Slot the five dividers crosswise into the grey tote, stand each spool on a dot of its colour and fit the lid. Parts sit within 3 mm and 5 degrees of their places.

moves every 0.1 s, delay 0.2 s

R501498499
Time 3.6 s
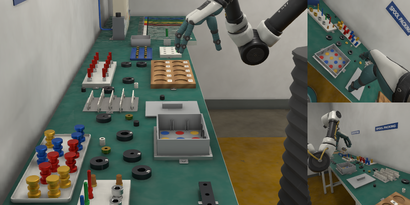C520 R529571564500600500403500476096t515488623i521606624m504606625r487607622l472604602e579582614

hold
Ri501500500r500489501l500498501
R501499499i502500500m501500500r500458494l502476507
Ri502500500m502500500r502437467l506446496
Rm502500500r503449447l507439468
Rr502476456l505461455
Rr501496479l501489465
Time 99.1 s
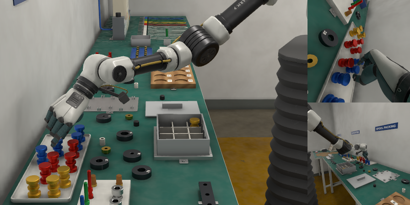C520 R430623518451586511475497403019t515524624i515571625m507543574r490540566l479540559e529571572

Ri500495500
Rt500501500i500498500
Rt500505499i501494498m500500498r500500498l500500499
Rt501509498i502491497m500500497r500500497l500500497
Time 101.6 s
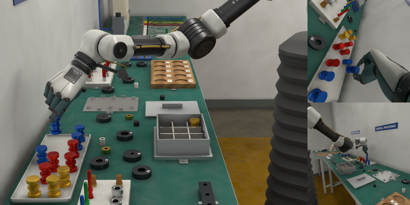C520 R430606518451587511475497403014t515527624i515566625m507545563r490542556l478542551e528565576

R502498501e501481492
R502497500e500484493
Re500489495
hold
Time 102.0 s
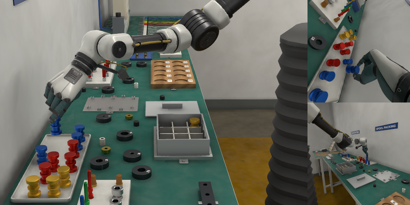C520 R430606518451587511475497403014t515527624i515566625m507545563r490542556l478542551e529558573

hold
hold
hold
hold
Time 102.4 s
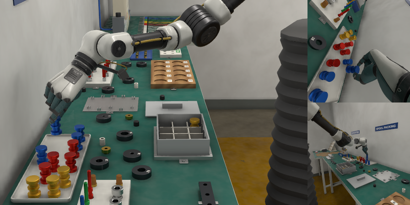C520 R430606518451587511475497403014t515527624i515566625m507545563r490542556l478542551e530556572

R509497505500501500500
R519496509500503501500
R533496515501506501500
R544495519501509502500
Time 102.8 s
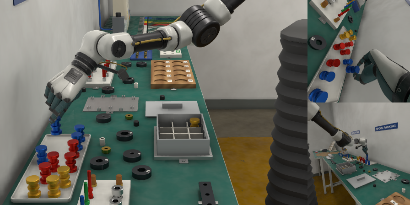C520 R431606518451587511474497403014t515527624i515566625m507545563r490542556l478542551e530557573

R552495522501511502500
R555494523500511502500
R555494523500511502500
R556495524501512502500
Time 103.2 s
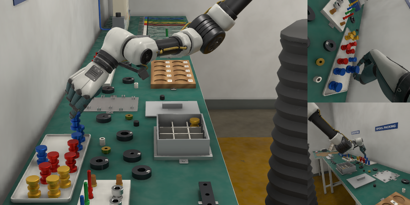C520 R445605525451585517465498406014t515527624i515566625m507545563r490542556l478542551e538566591

R555496524502512502500
R556496524502512501500
R555496523502512501500
R555496524501512501500
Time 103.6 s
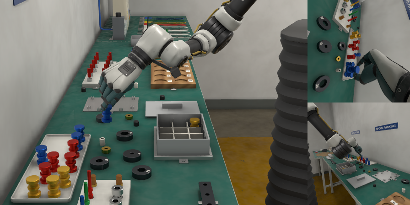C520 R466604534451584524451497413014t515527624i515566625m507544563r490542556l478542551e547570608

R555496523502512501500
R554496523502511501500
R551497521502511501500t500511497m500501500r500501500
R545499519502510501500
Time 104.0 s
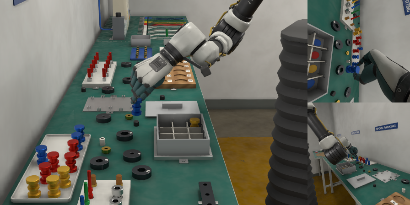C520 R486602544454583532439497421014t515527624i515566625m507544563r490542556l478542551e560574617

R532504513502507501500
R518508507502504500500
R508509502
R502507499
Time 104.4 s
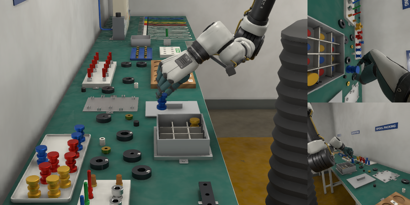C520 R503602551457581539430497429014t515527624i515566625m507545563r490543556l478542551e578579618

hold
R500501498
R501499499
hold
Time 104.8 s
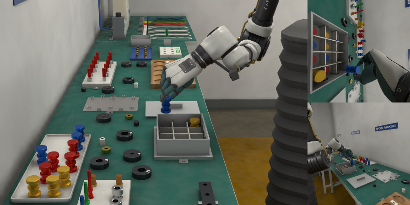C520 R505605552458581541429498430014t515527624i515566625m507545563r490543556l478542551e581580617

hold
hold
hold
R500500497
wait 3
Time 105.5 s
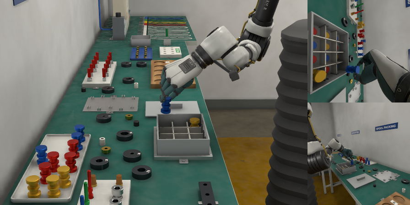C520 R505606552458581541429498430014t515527624i515566625m507545563r490543556l478542551e581580617

R500506499499501501500
R500514499499502502500
R501524499
R501529498
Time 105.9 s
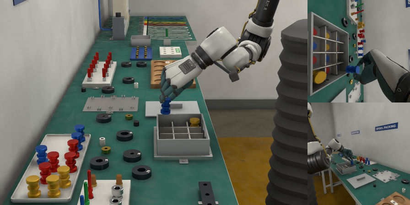C520 R505606552458581540429498430014t515527624i515566625m507545563r490543556l478542551e582581616

R501530499
R500526499
R501519499
R501512499
